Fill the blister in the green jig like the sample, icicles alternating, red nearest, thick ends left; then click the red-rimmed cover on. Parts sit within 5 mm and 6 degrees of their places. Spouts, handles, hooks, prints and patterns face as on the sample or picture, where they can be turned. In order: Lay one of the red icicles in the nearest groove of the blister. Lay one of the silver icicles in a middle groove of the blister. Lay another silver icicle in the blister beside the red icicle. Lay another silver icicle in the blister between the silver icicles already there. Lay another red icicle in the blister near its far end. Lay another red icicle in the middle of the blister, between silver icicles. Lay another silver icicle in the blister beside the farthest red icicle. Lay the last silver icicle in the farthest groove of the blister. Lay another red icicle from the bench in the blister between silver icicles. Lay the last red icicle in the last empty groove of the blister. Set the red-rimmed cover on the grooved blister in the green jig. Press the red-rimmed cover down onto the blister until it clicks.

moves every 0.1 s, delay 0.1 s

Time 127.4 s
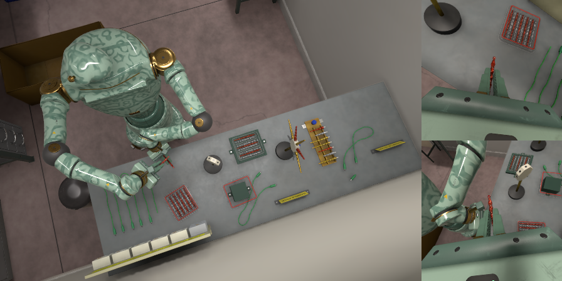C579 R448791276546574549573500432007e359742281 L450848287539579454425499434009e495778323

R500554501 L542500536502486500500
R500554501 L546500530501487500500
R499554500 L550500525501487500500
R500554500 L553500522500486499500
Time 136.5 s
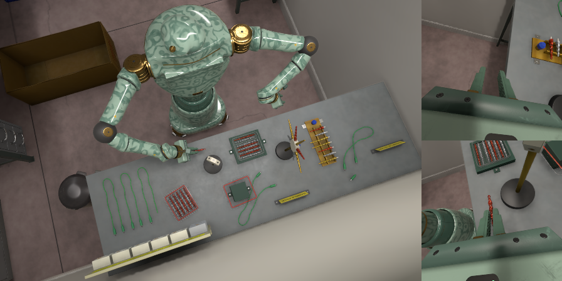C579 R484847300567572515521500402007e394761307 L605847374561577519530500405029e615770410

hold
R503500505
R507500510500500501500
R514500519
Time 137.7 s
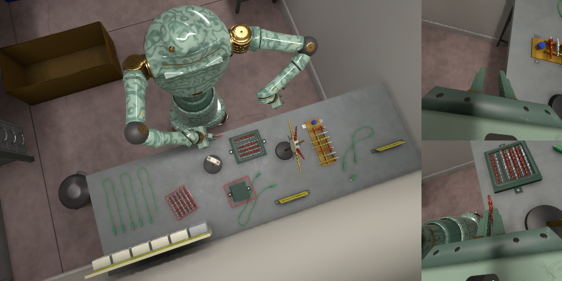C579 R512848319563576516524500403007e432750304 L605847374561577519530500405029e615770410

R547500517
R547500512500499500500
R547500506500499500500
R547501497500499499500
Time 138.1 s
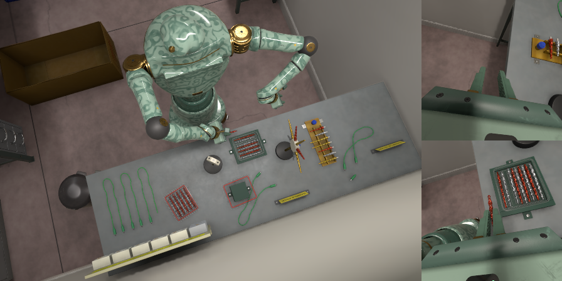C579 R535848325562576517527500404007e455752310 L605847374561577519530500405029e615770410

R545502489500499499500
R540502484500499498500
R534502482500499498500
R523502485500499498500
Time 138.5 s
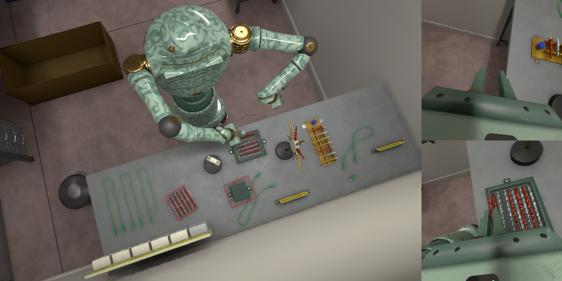C579 R553849321563575519529500404007e463764313 L605847374561577519530500405029e615770410

R515501490
R506500495
hold
hold
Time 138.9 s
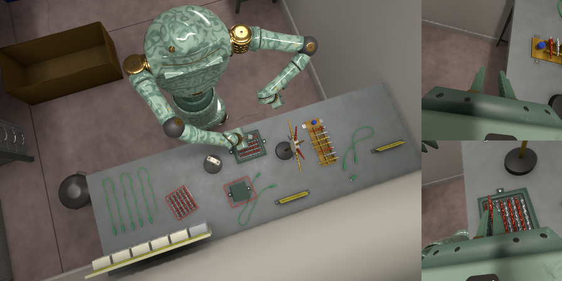C579 R558850317564574520529500404007e464768313 L605847374561577519530500405029e615770410

hold
hold
R499500499
hold
hold
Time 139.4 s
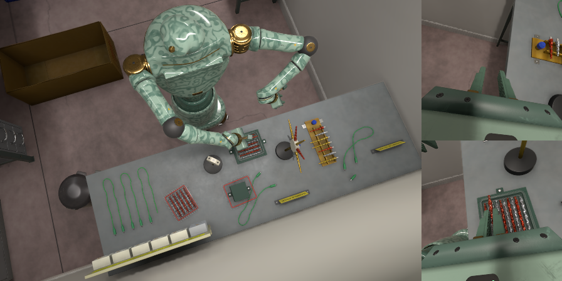C579 R558850317564574519529500404007e464768313 L605847374561577519530500405029e615770410

hold
R500503500
R501508500
R502515501
R503518501
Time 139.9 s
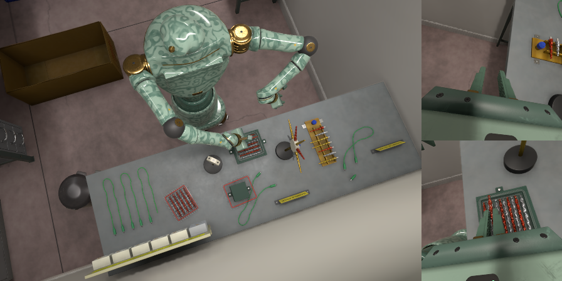C579 R558853317564574520529500404007e464771314 L605847374561577519530500405029e615770410

R502518501500501500500
R502515500
R501510500
R500505500
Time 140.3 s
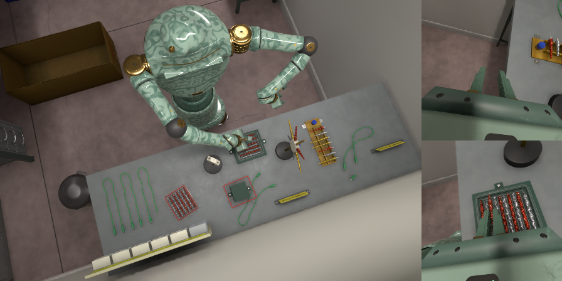C579 R559860317564574519529500404007e466776315 L605847374561577519530500405029e615770410

hold
R500499500500500500509
R500499500
hold
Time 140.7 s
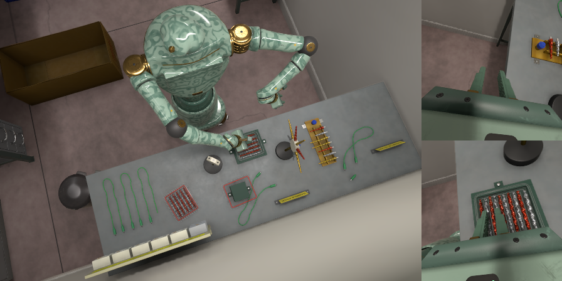C579 R559860317564574519529500404016e466778315 L605847374561577519530500405029e615770410

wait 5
R500499501
hold
hold
hold
R500497500 L498499495500502500471
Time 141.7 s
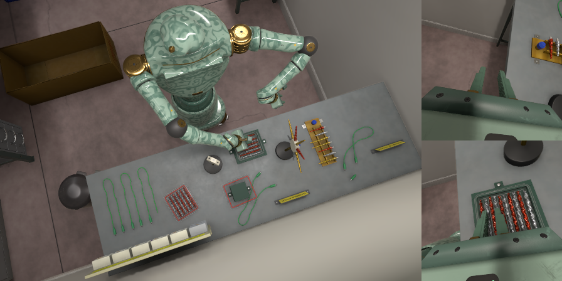C579 R559860317564575519529500404016e466778316 L605847374561577519530500405029e615770410

R499494501 L495499489500505500500
R496488501500501500500 L491500480500509499500
R491483500500502500500 L488500471500513498500
R482478500500505500500 L485499462500517498500
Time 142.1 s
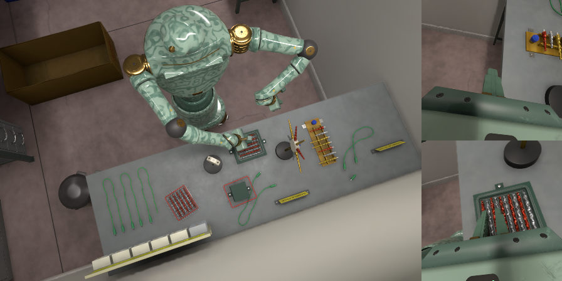C579 R558856317564575518527500404016e465772314 L602847366564576512518500402000e614771402

R472475502500508500484 L483499457500519498500
R462473503500512501500 L482499455500520498500
R454474503500514501500 L481499455500520498500
R450474503500515501500 L481498455499520498500
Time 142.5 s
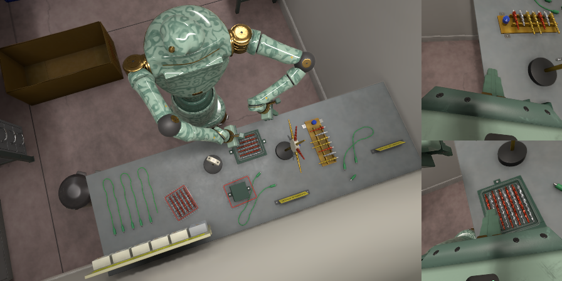C579 R543845318566575508512500401000e460749313 L594847347567574494490500400000e610772388

R448473503500516501500e484448510 L481499455499521498500
R449473501500516501500e480454510 L481499455499521499500
R450473498500515501500 L482499456499520499500
R452472491501515500500e466468504 L483499459499519498500
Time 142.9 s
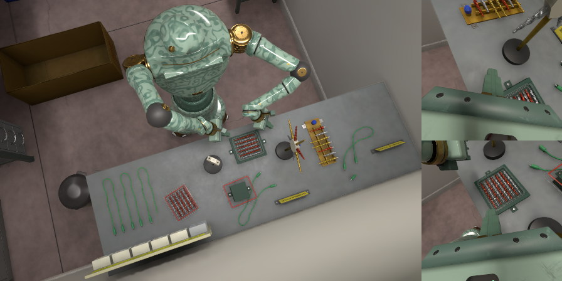C579 R522833319566575492489500401000e452729317 L586847328564572474462500407000e605774378

R455472485500515500500e455476498 L486499466499516498500
R456472479500515499500e444483494 L489499475499512499500
R457471475500516499500e436489494 L493499484499508500500
R458471472499516499500e432494497 L497499493
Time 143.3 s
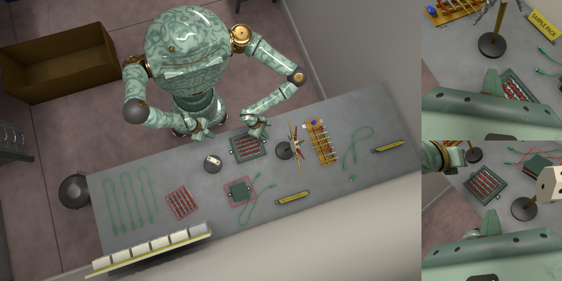C579 R503821311563574478467500406000e429721316 L581847317560571462446500416000e602775374

R459472472499515499500e432498502
R462474474499514498500e439500507
R468478478499512499500e449502509
R477484484499508500500e464502508
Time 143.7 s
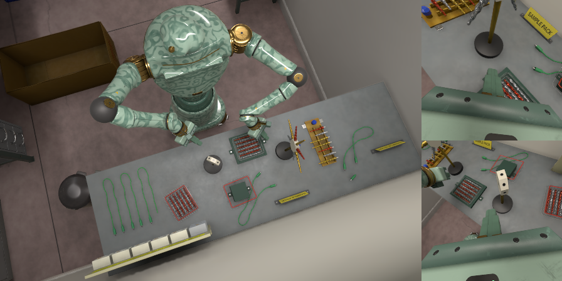C579 R487811301559573465449500414000e404720319 L581847317559571461445500416000e602775374

R486490490500505500500e477503505
R493495495500503500500
hold
hold
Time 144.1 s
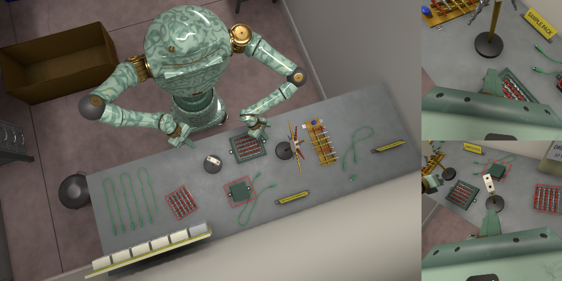C579 R484808299557573462445500417000e398721320 L581847317559571461445500416000e602775374

hold
B501496504
B505485515
B510471530
B514458543
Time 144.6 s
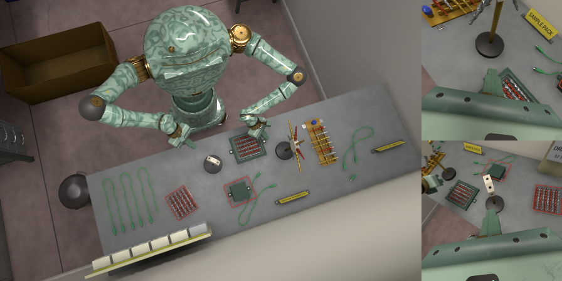C579 R484808298558573463446500416000e397721318 L581847318560571462447500415000e601775375

R498501498 B517449552
B519446555
B518449552
B514458543
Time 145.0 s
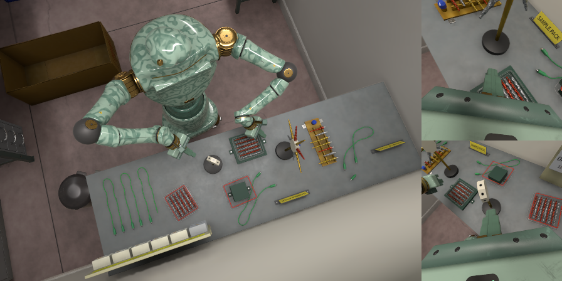C579 R484808285563572473460500408000e395721289 L576847321565571472461500408000e586775381

B509471530
B505487515
hold
hold
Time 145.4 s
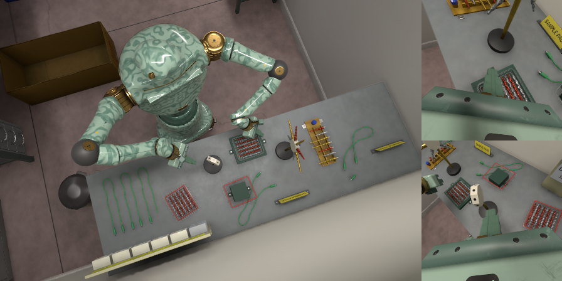C579 R485809280565572478467500405000e396721280 L574846322567571478468500405000e581775383

hold
hold
hold
hold
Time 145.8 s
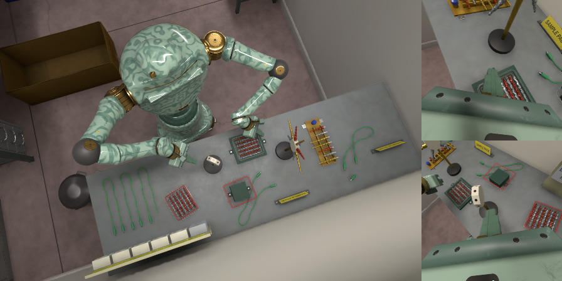C579 R485809280565572477467500406000e396721280 L575847322567571477468500405000e581775383

hold
hold
R502496496500502500500 L499499495500502500500
R506492492500504501500 L498499489500505500500
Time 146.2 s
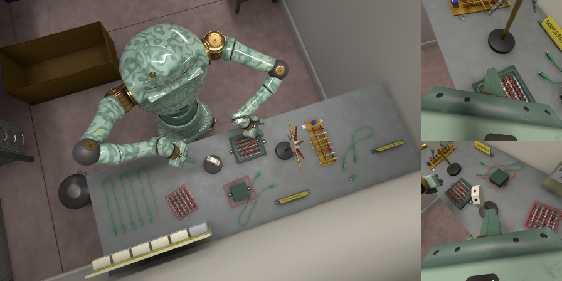C579 R485809280565573477467500406000e396721280 L575847322567571477468500405000e581775383

R512488484501506502500e515484511 L497498478500509500500
R517485476501509503500e521481514 L495498469500513499500
R523484468501512504500e529483515 L494497460499517499500
R527487463502514504500e535489512 L493497455499519499500
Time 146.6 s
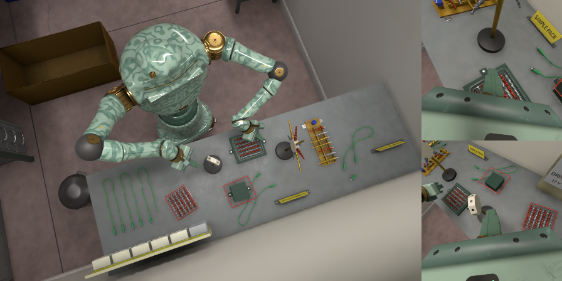C579 R489804274561574473459500409000e402715284 L574846314564570470457500410000e580775380

R530492460502515504500e535501503 L493497452499520500500
R531497458502515504500e531515491 L492497451499521500500
R528505461503515504500e526528481 L491497452499521499500
R525512464503515503500e524536478 L492496452499521499500
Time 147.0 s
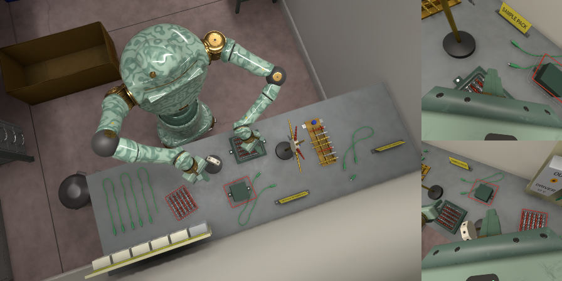C579 R503801255548580463439500420000e419718283 L570846292552570451431500427000e577774372

R520523471503515503500e523542478 L492496452499521500500
R515534478503515503500e523546480 L492497453499521500500
R511544484503516503500e522549483 L492497457499519500500
R507550487503516503500e521553485 L493497464499516500500e494499491
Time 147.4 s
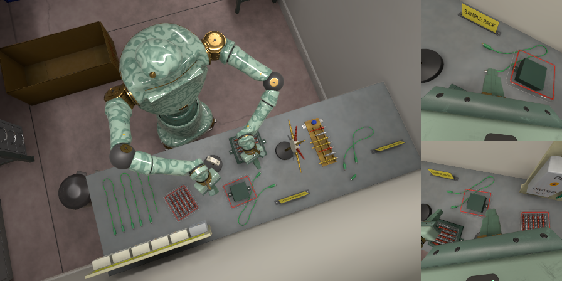C579 R511812243535584459424500435000e429737275 L567845272536569437413500450000e572773364

R506552489503515502500e519555489 L495497474499511500500e491498487
R505552490503515502500e522548497 L497498484499507500500
R504547491503514502500 L498498492
R503541493503512502500
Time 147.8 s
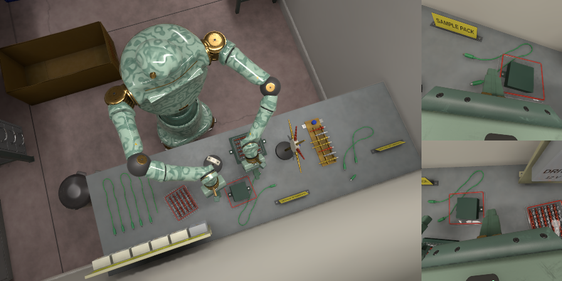C579 R513833239523588458412500453000e438756273 L565844262527568432407500463000e570772360

R503530494502508501500
R501519496501505500500
R500508499
R499502500
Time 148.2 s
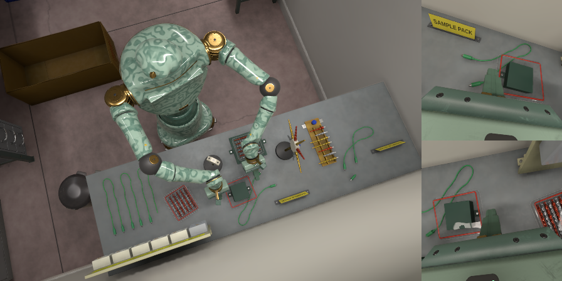C579 R514845236517589458407500463000e442764274 L565844262527568432407500463000e570772360

hold
R499499500500501500500
hold
hold
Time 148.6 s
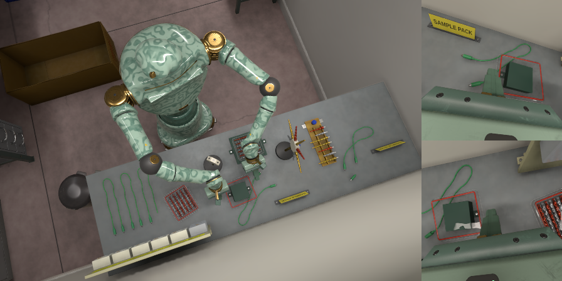C579 R514845236517589458407500464000e442764275 L565844262527568432407500463000e570772361

R502503499 L501503498
R504508497 L503509494
R507516496500499500500 L505517489
R509522495 L506523486
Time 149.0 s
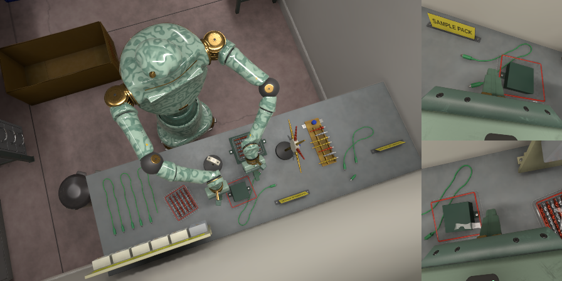C579 R515847235516589458407500464000e445767276 L566847260527568432407500463000e568775358

R510526495 L505527486500501499500
R510525497 L503526488
R509520500 L498521492
R507513502 L495514495
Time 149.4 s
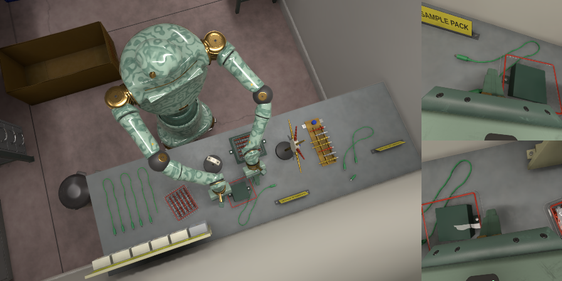C579 R520858233516589458407500463000e450778281 L567858254527568432407500464000e561783353

R506505503 L494506497
R506502503 L494501498
L496499499
R502500502 L497500500
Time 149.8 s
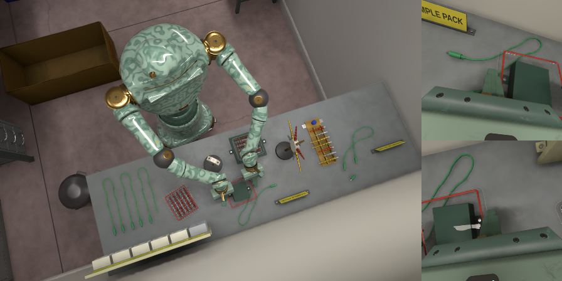C579 R522860234517589458407500463000e453781283 L565860253527568432407501464000e559785352

R502500502
L497500500
hold
hold
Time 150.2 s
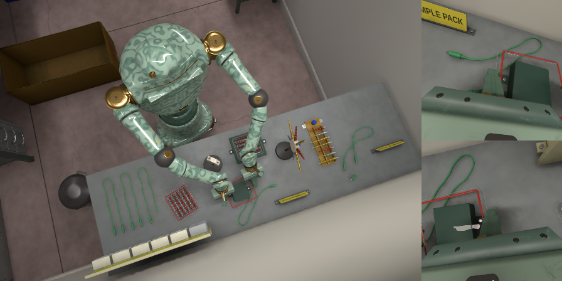C579 R522860234516589457407499463000e453781283 L565860253527568432407501463000e559785352

R501497502 L497497500
R502492503 L497493501
R503484506e500484496 L499484504
R505476512 L501476509
R507467519 L504467515
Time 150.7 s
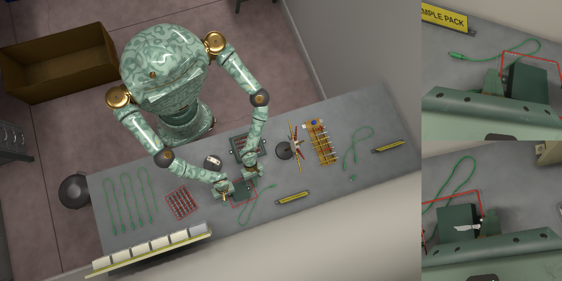C579 R523856235516589457407499463000e453775282 L566856254528568432407501463000e563781354

R510462524500501499500 L506462521
R511458527 L508458524500502501500
R512457530501501500500 L509457526
R512456531e506467507 L509456527
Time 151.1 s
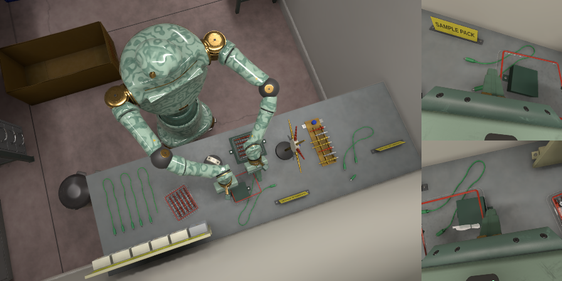C579 R527841244516589457407500464000e453763281 L570841263527568432407501464000e573769364

R512457531e507466510 L509456528500502501500
R512457531500501499500e506469511 L509456528e514467533
R512457531e507473512 L509457527
R512457530500501500500 L509458527
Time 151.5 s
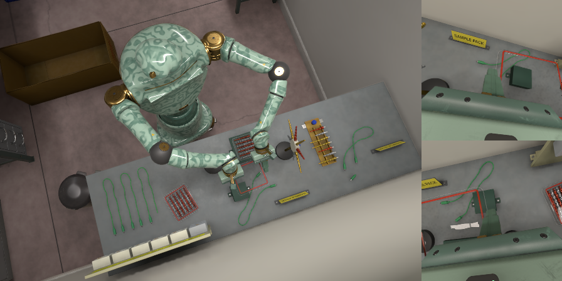C579 R532823256516589457406500466000e455750286 L575823274526568431406501465000e579756378

R511462531 L508462527500502501500
R509474530 L507474527
R507489530501501499500 L504489527
R504509529 L502510526500502500500
